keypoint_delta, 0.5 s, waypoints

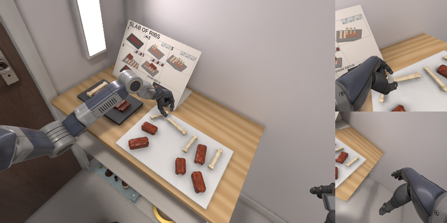R 380 408 91, 0 100 0, 56 0 83, 96, tips 15 -12 123, 21 106 124, 4 106 125, -13 107 122, -28 104 102. L 76 589 518, 35 91 -23, -61 4 -79, 14, tips 15 -26 124, 16 -67 125, 6 -43 74, -10 -40 66, -21 -39 60. Base. Camera 669, 9 75 66, 99 -12 0

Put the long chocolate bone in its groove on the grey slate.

R500500501 L528526497485500490499500490t500500500i500500500m500499499r500500500l500500500 B500500500
